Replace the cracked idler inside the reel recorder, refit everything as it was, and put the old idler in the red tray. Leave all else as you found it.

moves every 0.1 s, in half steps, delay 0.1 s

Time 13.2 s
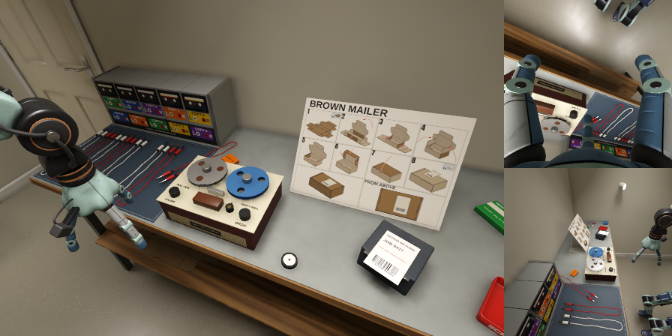C541 R418608336501600501414500552142t500418647i571541647m429541647e369496284

hold
B501499500
B504496502
B507491503
B511487505
B515483507
B518480508
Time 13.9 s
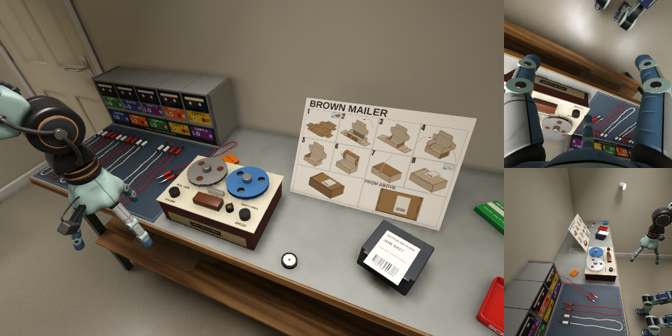C541 R422608337501600501414500551142t500418647i571541647m429541647e375496286

B521476509
B523473510
B526470512
B528468512
B530465513
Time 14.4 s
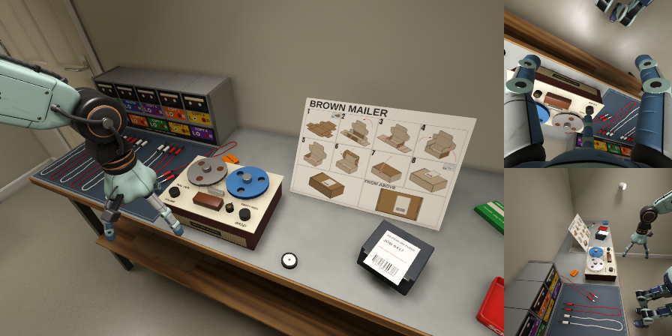C541 R438608343501600501412500547142t500418647i571541647m429541647e394496290

B531464514
B532463515
B533462515
B533463514
B533463514
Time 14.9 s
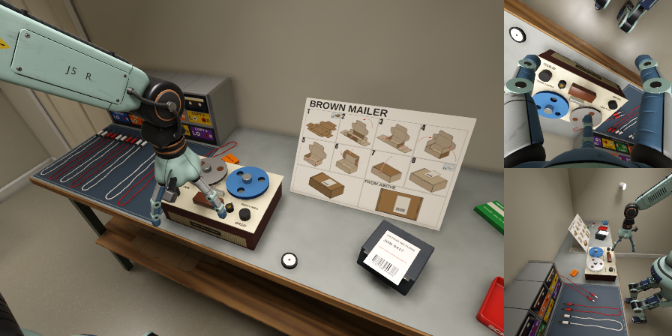C541 R461608352500600501410500543142t500418647i571541647m429541647e420496297

B532464514
B530465514
B528467513
B527469512
B525472511
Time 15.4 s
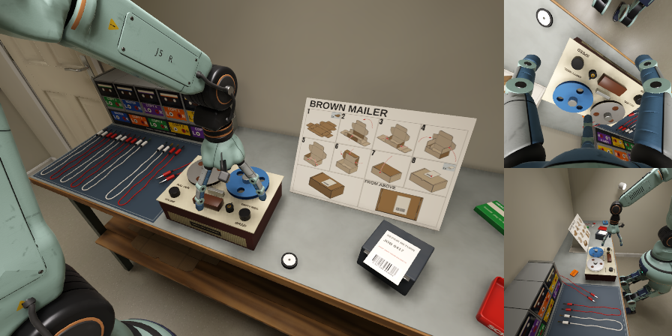C541 R481608362500600501407500538142t500418647i571541647m429541647e443496304

B522475510
B519478508
B516482507
B513485506
B509489504
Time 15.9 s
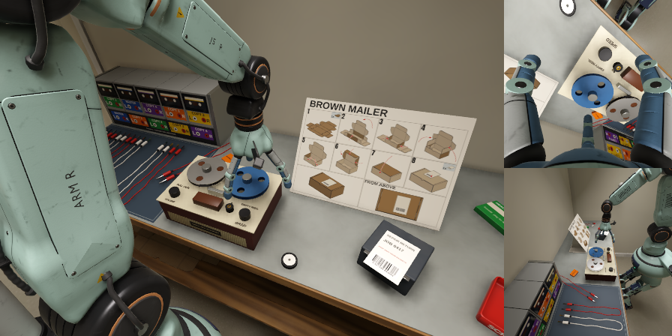C541 R495608369500600501406500535142t500418647i571541647m429541647e457496309

B505493502
hold
hold
hold
hold
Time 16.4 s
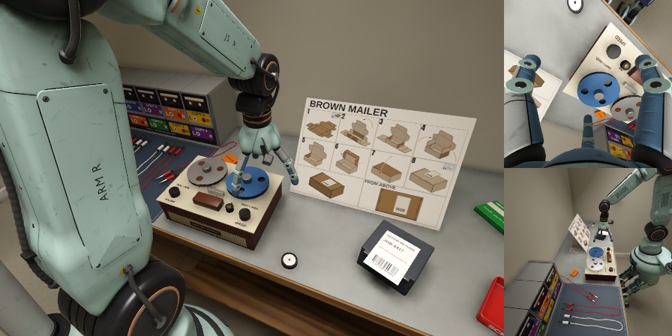C541 R497608370500600501406500534142t500418647i571541647m429541647e459496310

hold
hold
R500498500
Re494514492
Re490526485
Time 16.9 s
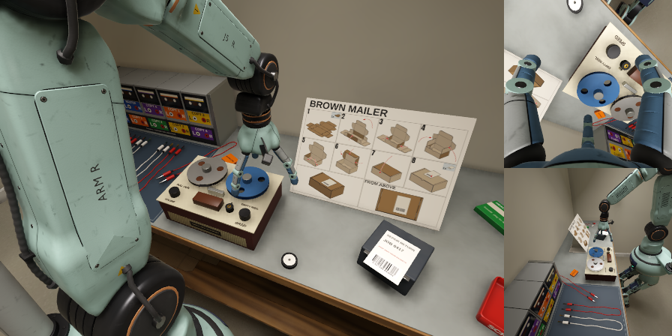C541 R497608370500600501406500534142t500418647i571541647m429541647e458497309

Re488532482
Re488532482
Re489534483
Re492532486
R501500502e493526491
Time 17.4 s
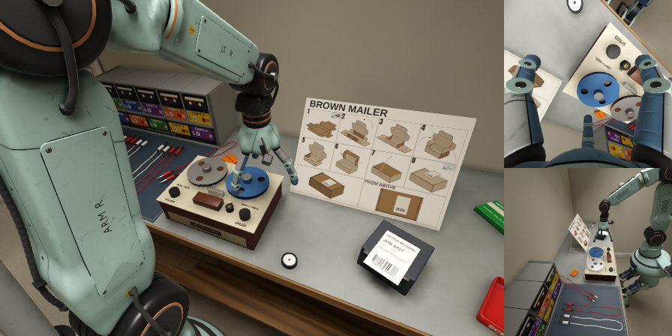C541 R497608370500600501406500534142t500418647i571541647m429541647e455506305

Re495520494
hold
hold
hold
hold
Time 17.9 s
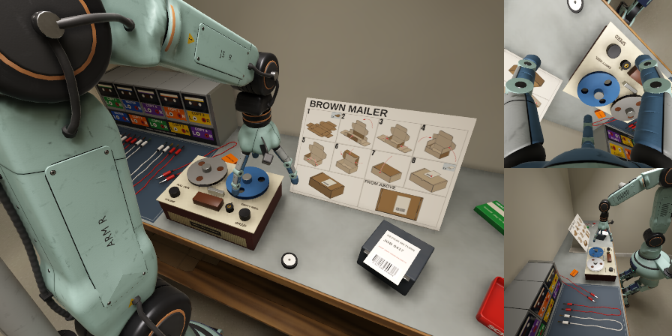C541 R497608370500600501406500534142t500418647i571541647m429541647e455508304

hold
R497492502500518500500t500508500i493496500m507496500
R495482507500540500500t500512500i490494500m510494500
R493484511500568500500t500511500i490495500m510495500
R491490515500592500500t500508499i491495499m509495499
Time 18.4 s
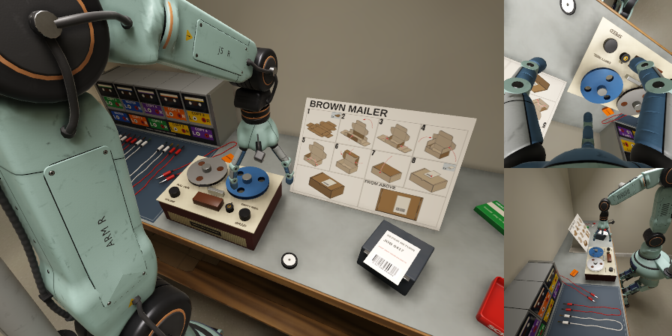C541 R496605371501600501420500560125t500429647i561535647m439535647e455508303

R490496516500606500500t500506500i491495500m509495500
R490498516500610500500t500505500i491494500m509494500
R488500517500610500500t500506500i490494500m510494500
R489502519500612500500t500507500i490494500m510494500
R491504517500610500500t500508500i490494500m510494500
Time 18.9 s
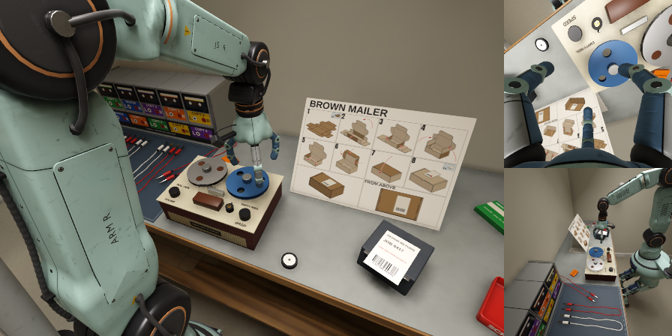C541 R493605376501600500510500600097t500439647i547527647m453527647e456508305

R490504516500612500500t500508500i490494500m510494500
R488504517500614500500t500508500i490494500m510494500
R488506517500612500500t500508500i489494500m511494500
R488508517500610500500t500508500i489494500m511494500
R490508516502614499500t500511500i490494500m510495500
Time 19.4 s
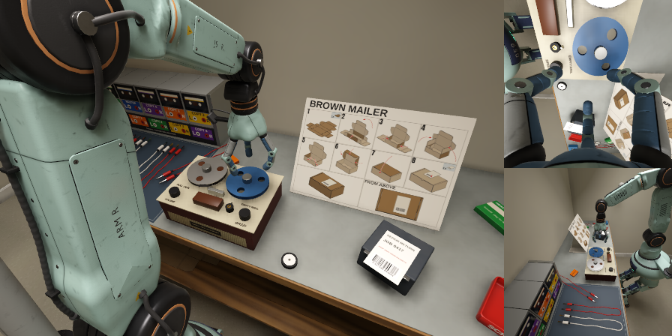C541 R490606380500600500591500542065t500452647i532518647m468518647e457509309

R490508516502614499500t500512500i495497500m505497500
R488508517500610500500t500512500i497498500m504498500
R488508517500610500500t500509500m501499500
R490510516500610500500t500511496i484491493m516490493
R490510516502612499500t500505500i499500500m501500500
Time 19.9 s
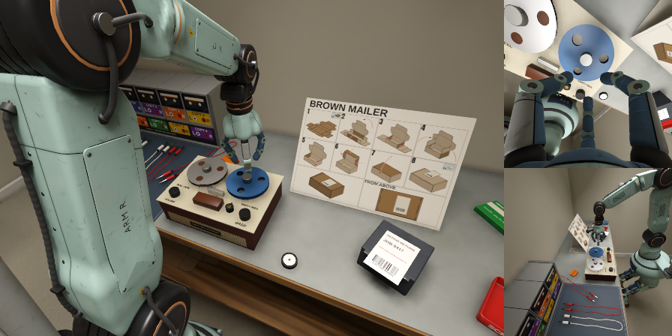C541 R487608385500600500582500442039t500469646i523513646m477513646e458510312

R488512517502612499500t500511497i488493495m512493495
R490514516500600500500t500499502i507504503m493504503
R492514512500586500500
R495514509500560500500
R497516505500534500500
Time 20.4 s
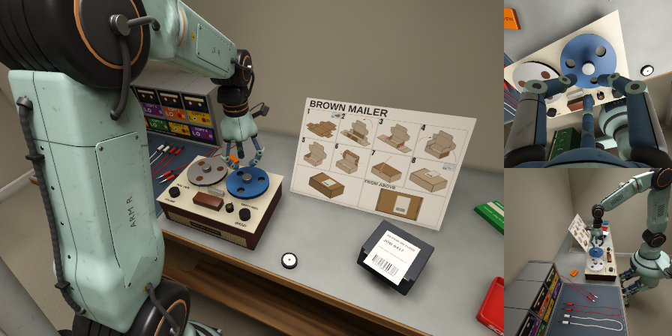C541 R485612388500600500511500401039t500471647i524514647m476513647e459511315

R498514501500514500500
hold
R500502500
R500502500500500500500
hold
